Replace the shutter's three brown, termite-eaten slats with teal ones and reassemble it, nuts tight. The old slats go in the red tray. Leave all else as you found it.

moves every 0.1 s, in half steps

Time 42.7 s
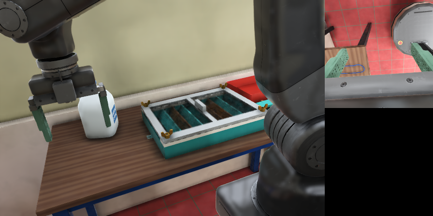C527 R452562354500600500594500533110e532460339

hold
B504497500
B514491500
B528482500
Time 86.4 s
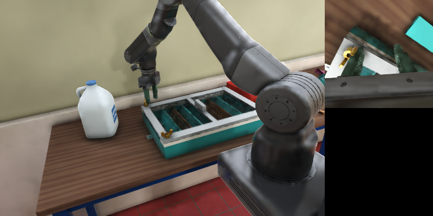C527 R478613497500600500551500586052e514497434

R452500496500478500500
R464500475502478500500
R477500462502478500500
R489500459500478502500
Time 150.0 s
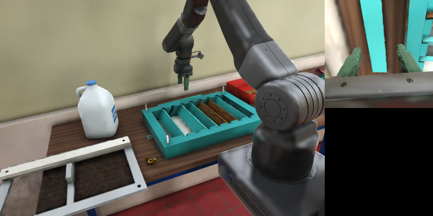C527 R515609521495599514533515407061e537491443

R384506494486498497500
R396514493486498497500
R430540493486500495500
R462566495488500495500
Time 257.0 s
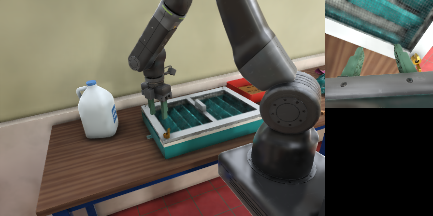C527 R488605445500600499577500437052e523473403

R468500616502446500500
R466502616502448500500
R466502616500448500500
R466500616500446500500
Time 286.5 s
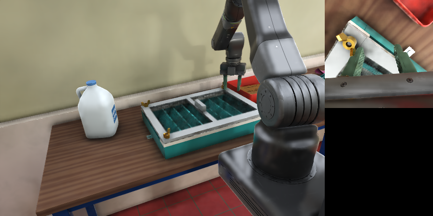C527 R577614510500600500589500454052e565487448

R463500515500508500500
R470502524500508500500
R488502533500508500500
R507500543500508500500
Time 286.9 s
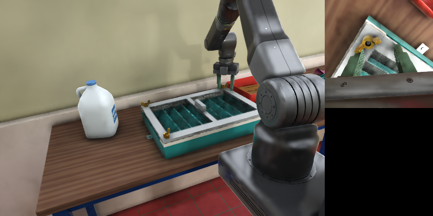C527 R571614515500600500586500449052e562490450

R523500542500508500500
R526500532502508500500
R497502508
R469502490
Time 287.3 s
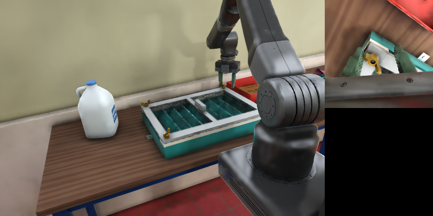C527 R573614521500600500583500444052e563493453

R471502486500500500500
hold
R500500498
R500500498500500500460
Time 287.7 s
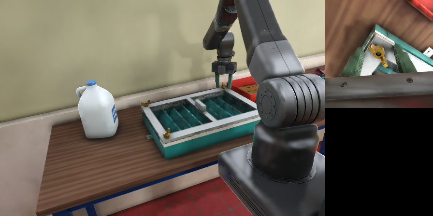C527 R570614520500600500583500444052e561493452

R500500498500500500460
R500500498500500500460
R500500498500500500460
hold
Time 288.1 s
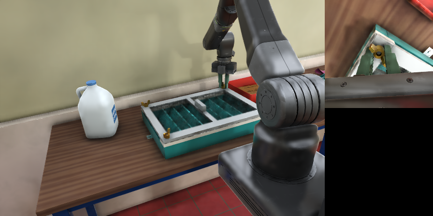C527 R570614520500600500583500444018e561493452

R500500498
hold
hold
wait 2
R500500498500540500500
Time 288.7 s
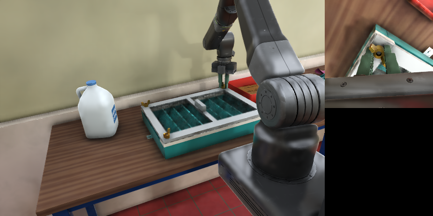C527 R570614520500600500583500444018e561493452

R500500498500580500500
R500500498500592500500
R500500498500594500500
R500500498500596500500
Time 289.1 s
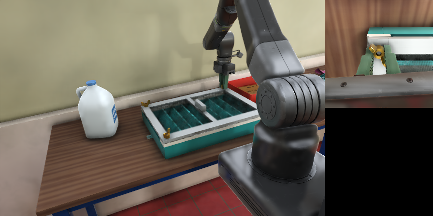C527 R570614520500600500532500405018e561493452

R500500498500594500500
R500500498500594500500
R500500498500594500500
R500500498500596500500
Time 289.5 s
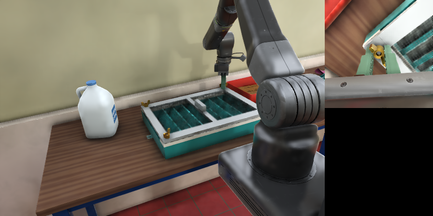C527 R570614520500600500463500407018e561493452

R500500498500590500500
R500500498500558500500
R500500498500526500500
hold
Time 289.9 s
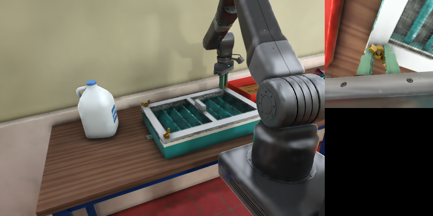C527 R570614520500600500431500428018e561493452

hold
R500500498500510500534
hold
hold
hold
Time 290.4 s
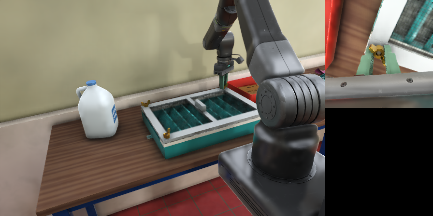C527 R570614520500600500430500429018e561493452

hold
hold
hold
hold
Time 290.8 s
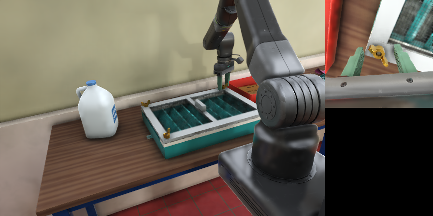C527 R570614519500600500427500431052e562493452

R500472500
R502446498
R509452485502496500500
R518474469500490500500
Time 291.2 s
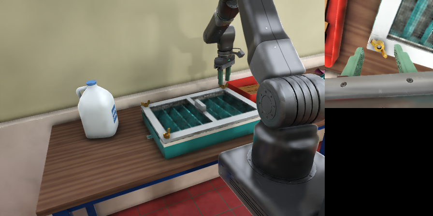C527 R570607518500600500428500431052e562488448

R534490444500482500500
R550498419500478500500
R561500404500476500500
R565500398500474500500
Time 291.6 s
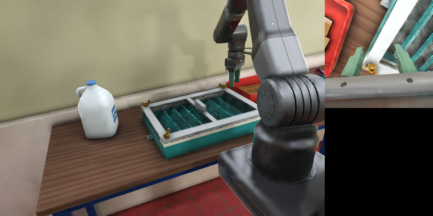C527 R581605503500600500440500420052e568480439

R566500396500472500500
R564500396500472500500
R564500396498474500500
R566500396498474498500
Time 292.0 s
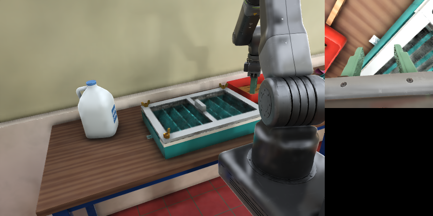C527 R595605480499600501458500409052e575472428

R566500396498472498500
R563502400500474500500
R556512412500476500500
R545528427498476498500
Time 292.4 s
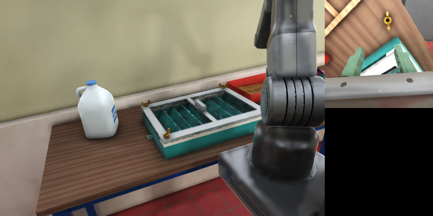C527 R609606458499600501476501403052e583468419

R527558456498474498500
R511582483500476500500
R502576496500482500500
R500554498500488498500
